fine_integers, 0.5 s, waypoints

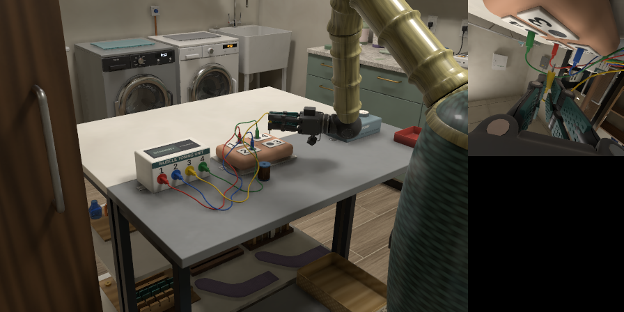R 692 -473 1002, 95 32 -1, -32 95 -1, 11. Base. Camera 82 774 1478, 48 -78 -40, -85 -52 0
69171,-47287,100226,-2672,15633,2511,1074,0,0,0

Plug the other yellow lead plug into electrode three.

69100,-47324,99389,-2542,15568,2354,0,5,0,-2
